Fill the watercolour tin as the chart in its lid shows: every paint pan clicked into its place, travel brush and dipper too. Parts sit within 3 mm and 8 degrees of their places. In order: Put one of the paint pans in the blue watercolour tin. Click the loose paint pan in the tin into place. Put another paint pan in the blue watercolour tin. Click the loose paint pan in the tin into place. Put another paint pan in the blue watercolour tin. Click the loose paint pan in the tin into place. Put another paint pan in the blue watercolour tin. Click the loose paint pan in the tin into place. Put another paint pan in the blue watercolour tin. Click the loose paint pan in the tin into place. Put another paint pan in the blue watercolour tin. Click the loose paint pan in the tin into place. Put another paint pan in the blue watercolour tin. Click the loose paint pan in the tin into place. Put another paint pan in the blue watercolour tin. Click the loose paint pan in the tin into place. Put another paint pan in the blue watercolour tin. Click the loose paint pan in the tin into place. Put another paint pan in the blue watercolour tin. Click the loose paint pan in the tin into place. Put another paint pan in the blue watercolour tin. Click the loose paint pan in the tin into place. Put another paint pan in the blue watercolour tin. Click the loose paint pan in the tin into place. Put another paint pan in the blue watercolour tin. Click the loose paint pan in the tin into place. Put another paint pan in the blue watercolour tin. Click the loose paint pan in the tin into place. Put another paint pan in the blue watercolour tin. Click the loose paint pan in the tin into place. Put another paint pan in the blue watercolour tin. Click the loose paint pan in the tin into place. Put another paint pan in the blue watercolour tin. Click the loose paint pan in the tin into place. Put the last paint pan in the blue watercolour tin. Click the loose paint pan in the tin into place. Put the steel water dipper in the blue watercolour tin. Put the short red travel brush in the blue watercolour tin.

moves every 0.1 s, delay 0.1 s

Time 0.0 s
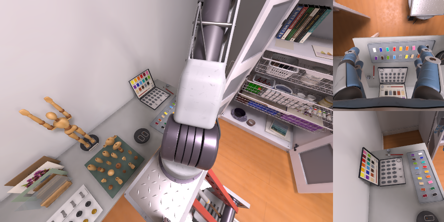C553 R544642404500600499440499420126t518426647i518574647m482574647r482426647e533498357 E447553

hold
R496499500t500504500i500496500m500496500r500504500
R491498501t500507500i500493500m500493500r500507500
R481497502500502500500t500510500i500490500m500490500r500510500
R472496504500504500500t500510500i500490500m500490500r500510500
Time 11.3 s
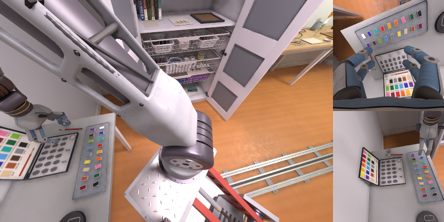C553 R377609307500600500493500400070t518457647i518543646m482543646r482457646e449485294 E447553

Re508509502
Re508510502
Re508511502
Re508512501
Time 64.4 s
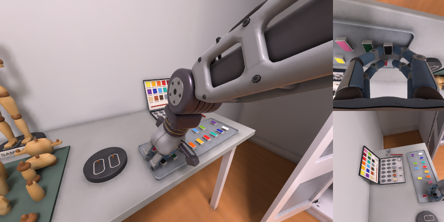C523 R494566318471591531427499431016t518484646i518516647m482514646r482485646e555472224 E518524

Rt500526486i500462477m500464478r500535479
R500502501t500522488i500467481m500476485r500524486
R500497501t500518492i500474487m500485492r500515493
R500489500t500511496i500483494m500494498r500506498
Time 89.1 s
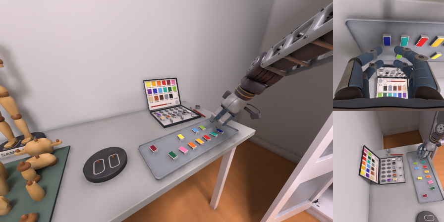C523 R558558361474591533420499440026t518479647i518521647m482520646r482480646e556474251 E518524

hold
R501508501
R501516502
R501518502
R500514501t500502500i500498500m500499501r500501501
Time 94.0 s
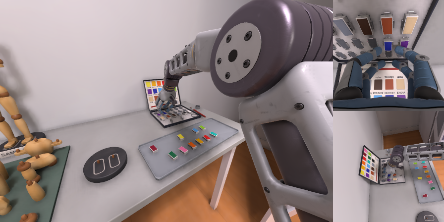C523 R496560407478591535413498451028t518479647i518522646m482516646r482484646e535495294 E518524

R516505509m500504501r500496501
R506512504499500503500
R498518500
R498521500
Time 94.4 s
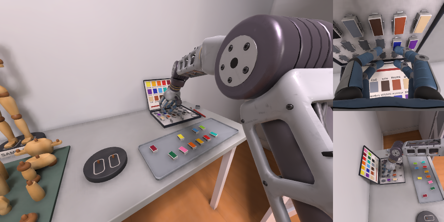C523 R499563409472590533413491451025t518479647i518520645m482520646r482480646e537496297 E518524

R499521500
R500519500i500501504
Ri500503506
Ri500504507
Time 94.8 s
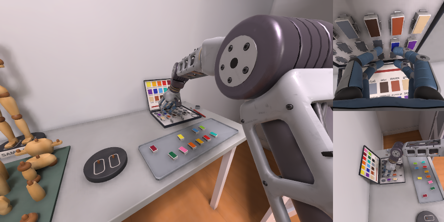C523 R498564409471590533413490451021t518480647i518517642m482520646r482480646e537497297 E518524

Ri500506508
R501518501i500508508
Ri500510508
R501514501i500512508
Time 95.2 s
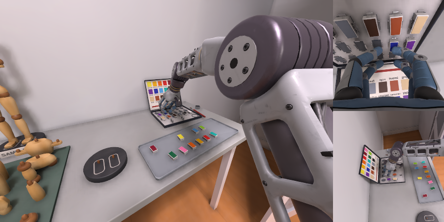C523 R499563409471590533413490451019t518480647i518515643m482520646r482480646e537497297 E518524

R500503501i500513508
R501492499i500514508
R503483494i500515506
R509479485i500508501
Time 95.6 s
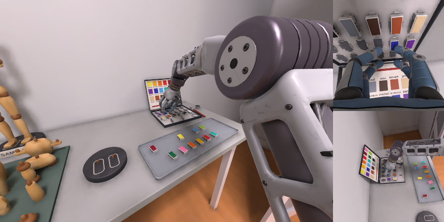C523 R499560408472590532413491451031t518480647i518527652m482520646r482480646e537496296 E518524

R519486472501500499500i500496496
R526496462501500498500i500492495
R528500457501499498500
R528502456501499498500
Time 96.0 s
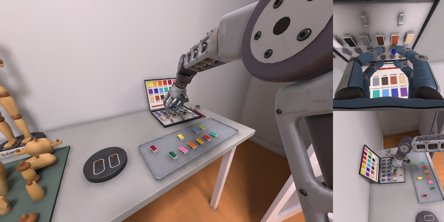C523 R510556393473590534414493450026t518480647i518521647m482520646r482480646e542485282 E518524

R528502456501499498500
R529502457500499498500
R528502457500499498500
R528502459500499498500
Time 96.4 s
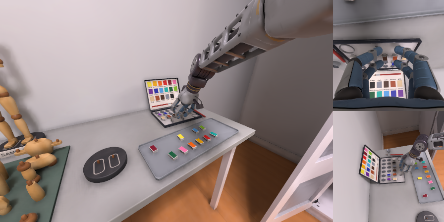C523 R522557375475590535414496449026t518480647i518521647m482520646r482480646e548477265 E518524

R525502461501499498500
R521502468501500498500
R515501475500500497500
R511501484500499498500
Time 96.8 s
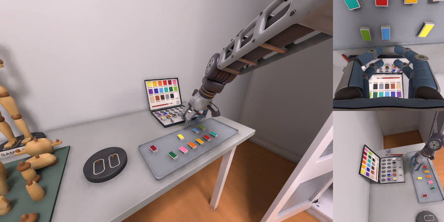C523 R529558364477590536414499448026t518480647i518521647m482520646r482480646e550474251 E518524

hold
R502500498
hold
hold
R500509501
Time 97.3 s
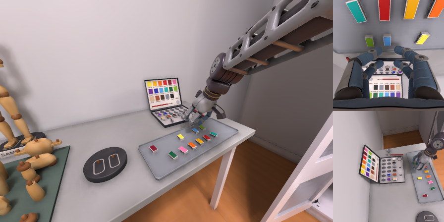C523 R531558362477591536415499448026t518480647i518521647m482520646r482480646e551473249 E518524

R500516501
R501519501
R501515501t500501500i500498500m500499500r500501500
R500511500t500505500i500495500m500495500r500505500
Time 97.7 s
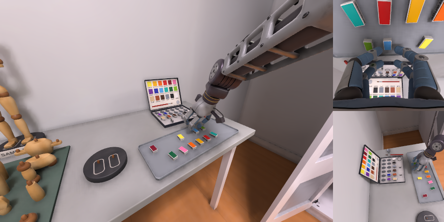C523 R531563363477591536415499448026t518480647i518521647m482520646r482480646e551474252 E518524

R500507500500500499500i500495500
R500503500t500502500i500498500m500498500r500502500
Rt500509497i500485495m500487495r500513495
Rt500517492i500473488m500476488r500524488
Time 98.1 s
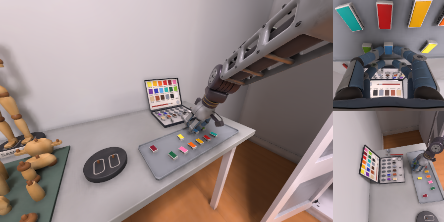C523 R531566363478591536415500448018t518484647i518518647m482516646r482484646e550474252 E518524

Rt500522490i500468484m500471485r500529485
Rt500519491i500473486m500482491r500518491
R500497500t500516493i500477489m500487494r500513494
R500488500t500514494i500479491m500490496r500510496
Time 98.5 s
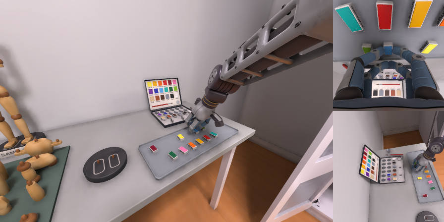C523 R531566363478591536415500448013t518486646i518514646m482505642r482495642e550474252 E518524

R497479506t500510496i500484494m500494498r500506498
R491475516500501500500t500505498i500491497m500501501r500499501
R483480530t500504499i500494498m500503501r500497501
R476491542500501500500t500504499i500495498m500504501r500496501
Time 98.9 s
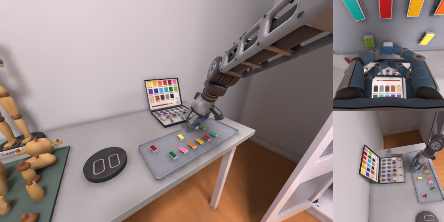C523 R529558367478591536414500448015t518485646i518515646m482507644r482493644e550474255 E518524

R471500550i500495499m500503501r500497501
R470503552
R470503552501501501500t500505498i500493498m500499500r500501500
R471503552t500505498i500492497
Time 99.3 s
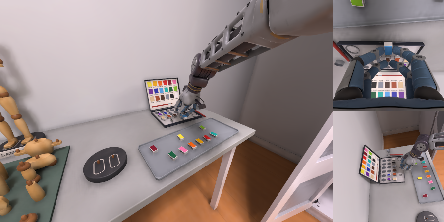C523 R516557389479591536414500449015t518485646i518516647m482510644r482490644e544482275 E518524

R471503550t500506498i500491497m500497499r500503499
R474503545501501500500
R479502536i500491497
R485501526t500505498i500492497m500500501r500500501
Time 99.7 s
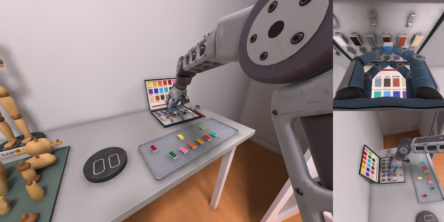C523 R506558405479591536413500450015t518485646i518516647m482508644r482492644e538493292 E518524

R491500516t500504499i500494498m500502501r500498501
R496500507500501500500m500503501r500497501
R499500502t500503499i500495499m500503501r500497501
Rt500503499i500496499m500503501r500497501
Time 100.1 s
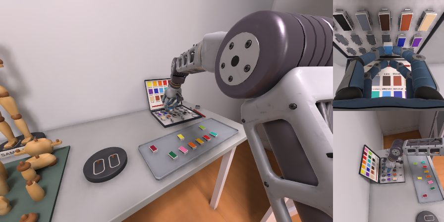C523 R503559411480591536413500451016t518484647i518516647m482510645r482490645e537496296 E518524

hold
R501501500t500502499i500497499m500502501r500498501
R503507501500501500500
R505513501m500502500r500498500
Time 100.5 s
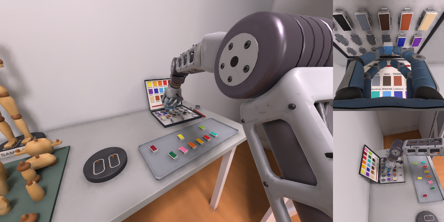C523 R503559411480591537413500451016t518484647i518516647m482512646r482488646e537496296 E518524

R504514501500501500500
R501510500t500502500m500501500r500499500
R500507500t500501500i500499500m500499500r500501500
R500505500t500499500i500501500m500499500r500501500
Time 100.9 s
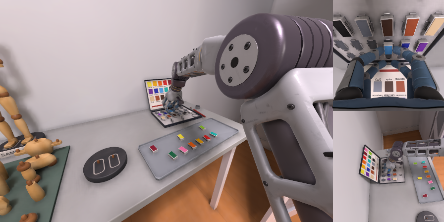C523 R504564412480591537412500452016t518484647i518516647m482513646r482487646e537496297 E518524

Rm500500501r500500501
Ri500502500m500501500r500499500
Rt500499500m500502500r500498500
Rt500497500i500505501m500504500r500496500
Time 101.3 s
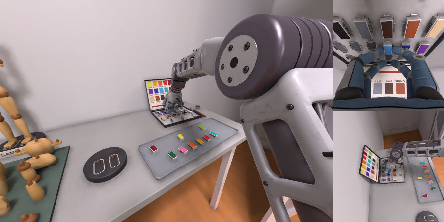C523 R504565412480591537412500452018t518482647i518516647m482513646r482487646e537496297 E518524

R500499500t500496499i500507500m500504500r500496500
R500496500i500508500
R499491500t500499500i500508501m500502500r500498500
R501487501500500501500i500507501
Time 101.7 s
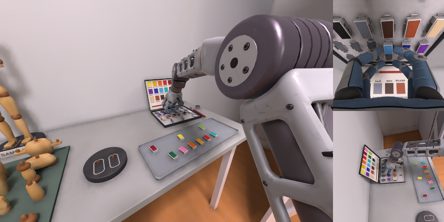C523 R504564412480591537412500452026t518479646i518521646m482517646r482483646e537496297 E518524

R510489505498500505500i500502500m500502500r500498500
R519496509496500508500t500501500i500498500m500502500r500498500
R516506508i500496499m500502500r500498500
R506512504499500503500
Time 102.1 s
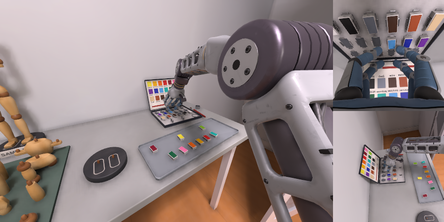C523 R508561414474590534412492452029t518479647i518524647m482519646r482481646e541498300 E518524

R499517501i500498500
R498521500r500499500
R499521500i500499502
R500520501
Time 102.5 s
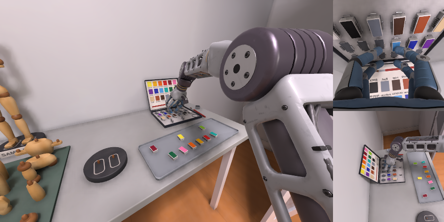C523 R508563414471590534413490452024t518480647i518520643m482520646r482480646e541498300 E518524

R501519501
Ri500501505
hold
R501512501i500501506
R501500501i500502506
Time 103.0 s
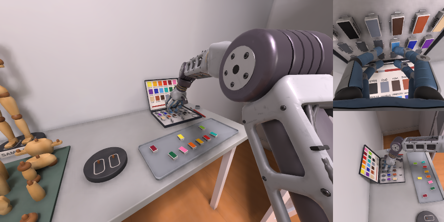C523 R508563414471590533413489453024t518480647i518520644m482520646r482480646e541499301 E518524

R503489498i500502506
R506481493
R513479481i500500499
R522488467501498498500i500499497
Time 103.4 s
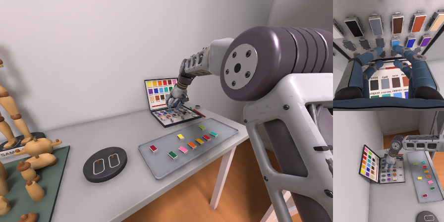C523 R510558412472590533413491452027t518480647i518522650m482520646r482480646e542495297 E518524

R528496458501496498500i500499497
R530500454501495498500
R530502454501495498500
R531502454500496498500
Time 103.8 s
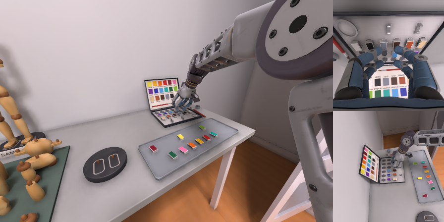C523 R523556393472590533415494447025t518480647i518520647m482520646r482480646e548484279 E518524

R531502455500496498500
R530502454500496498500
R530502454500495498500
R530502454500495498500
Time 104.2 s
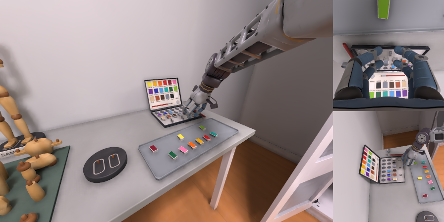C523 R534557377473590533418496443025t518480647i518521647m482520646r482480646e552477263 E518524

R529502457501496498500
R526501461501496498500
R522501467500496499500
R516501475500495499500
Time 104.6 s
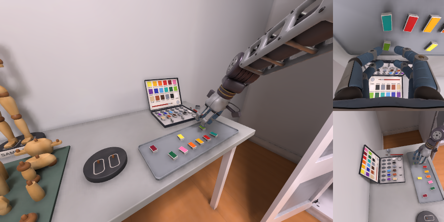C523 R546558359472590533422499437025t518480647i518521647m482520646r482480646e554473249 E518524

R510501485500496499500
R504501494
hold
R500500500
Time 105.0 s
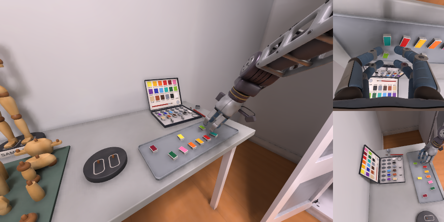C523 R549558355472591532424499435025t518480647i518521647m482520646r482480646e554473246 E518524

hold
R500501500
R500508501
R501516502500501499500
R501518502
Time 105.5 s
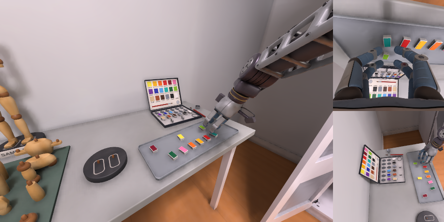C523 R549561355472591532424500435025t518480647i518521647m482520646r482480646e554473247 E518524

R500515500t500502500i500498500m500499500r500501500
R500511500t500505500i500494500m500496500r500504500
R500507500
Rt500504500m500496500r500504500
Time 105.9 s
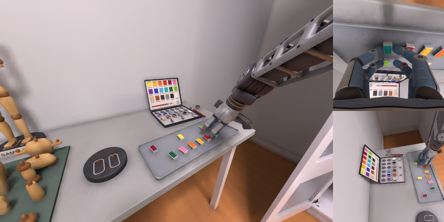C523 R549565355473591532424500435018t518484647i518517647m482517646r482483646e554473248 E518524

Rt500506498i500491497m500493498r500507498
Rt500516493i500476489m500479490r500521490
Rt500523488i500466481m500470483r500530483
Rt500519490i500471485m500480489r500520489
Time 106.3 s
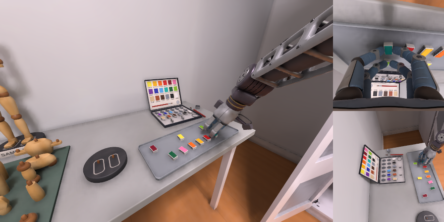C523 R549566355473591532424500435013t518486646i518515646m482505641r482494641e554473249 E518524

R500497500t500516493i500476489m500488495r500512495
R500490500t500515494i500477490m500490496r500510496
R498481505t500512496i500481493m500493498r500507498
R493474513500502500500t500507498i500488497m500500501r500500501
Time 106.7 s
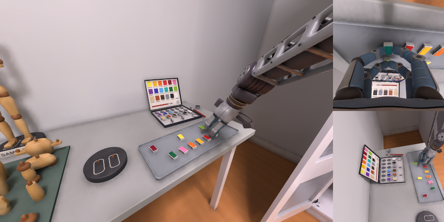C523 R549562356473591532424500435014t518485646i518515646m482505642r482494642e554473248 E518524

R486478524500504500500t500505499i500492498m500503502r500497502
R478488535500504501500t500504498i500494498m500505502r500496502
R474498543500504501500t500504498i500495498m500505501r500495501
R473502546501503500500
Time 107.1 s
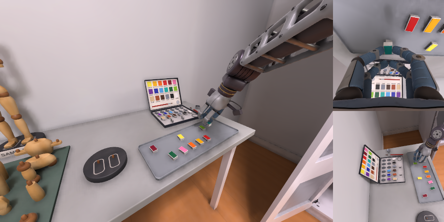C523 R540556371475591533420499440015t518484647i518516647m482510645r482489645e553475257 E518524

R473502546501503500500
R472502546501504500500i500494498
R472502546501504501500t500507498i500490497m500496499r500504499
R473502546501504500500r500504499
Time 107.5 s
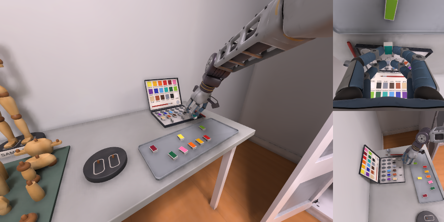C523 R528557390476591535417500444015t518485646i518516647m482510644r482489644e550481273 E518524

R473502546500504500500
R472502545500504500500t500505498i500492497m500501500r500500501
R474503543501504501500t500504499i500494498m500503501r500497501
R477502539501504501500
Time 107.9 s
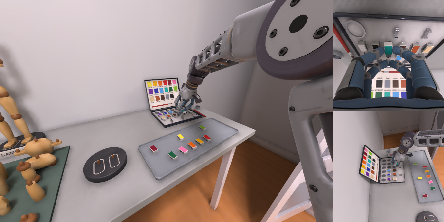C523 R517558407478591536414500449015t518485647i518516647m482510644r482490645e544490290 E518524

R482501532501503500500
R486501523501503500500
R492500514501503500500t500504498i500495498m500502500r500499500
R496500507t500503499i500496499m500502501r500498501
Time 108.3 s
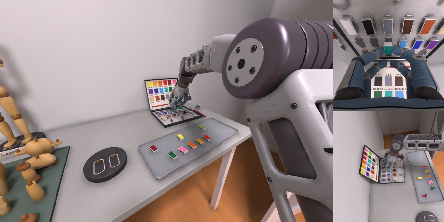C523 R512559416480591537412500452016t518485647i518516647m482512645r482488645e541498299 E518524

R499500502m500502501
Rt500504498i500494498m500499500r500501500
hold
R500501500r500501499
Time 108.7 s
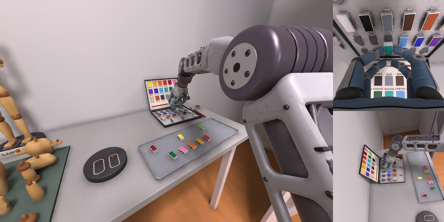C523 R512559416480591537412500452016t518485646i518516647m482512645r482488645e540498299 E518524

R500507500
R500513500500501500500
R500513500i500493498
R500510500i500494498r500501500
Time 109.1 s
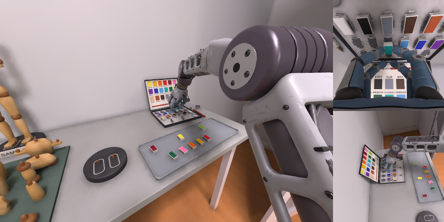C523 R512563416480591538412500453015t518485646i518516647m482511645r482488645e540498300 E518524

R500507500t500501500i500498500
R500505500t500499500i500501500r500499500
Rm500501500
Rt500499500i500501500m500502500r500498500
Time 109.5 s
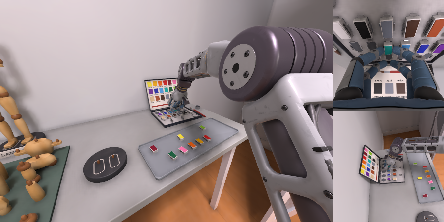C523 R512564416480591538412500453018t518483647i518516647m482511645r482488645e540498300 E518524

R500499500t500499500i500502500r500498500
R500496499t500497500i500504500m500504500r500496500
R500491500i500505500
R501487501500500501500i500504500m500504501r500497501
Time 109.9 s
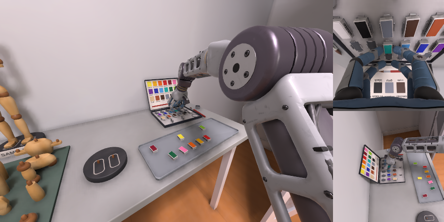C523 R512563416480591538412500453023t518480647i518519647m482515645r482485645e540498299 E518524

R511490505498499505500i500502500m500504501r500497501
R519496509496499508500m500504501r500497501
R517506508496500506500i500499500m500503501r500497501
R506512504498500503500
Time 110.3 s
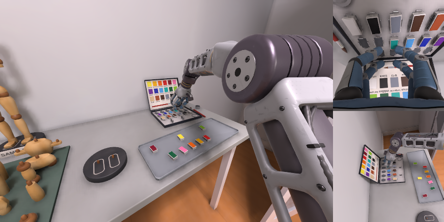C523 R517561419473590534412492453026t518480647i518521647m482519646r482482646e544501303 E518524

R499517501r500498501
R498521501m500501500
R498522501i500500501
hold
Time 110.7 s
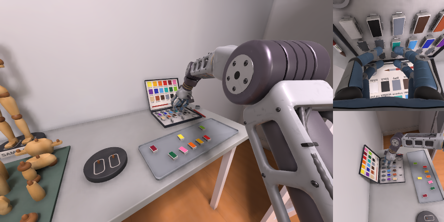C523 R517563419471590534412490453023t518480647i518519643m482520647r482480647e544502304 E518524

Ri500502504
hold
Ri500503506
R501511501
R501499501i500504507
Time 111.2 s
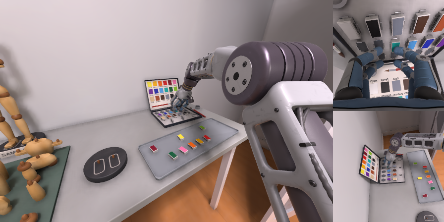C523 R517563419471590533412489453023t518480647i518519644m482520647r482480647e544502304 E518524

R500489497
R498480491
R495478477502499499500i500501500
R493488461501498499500i500498497
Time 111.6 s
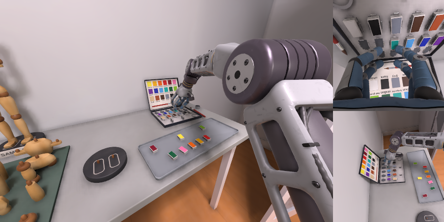C523 R516557415472590533413491453027t518480647i518523650m482520646r482480647e544498300 E518524

R491496449501497498500
R491500445501497498500
R491501444500497498500
R491501444500497499500
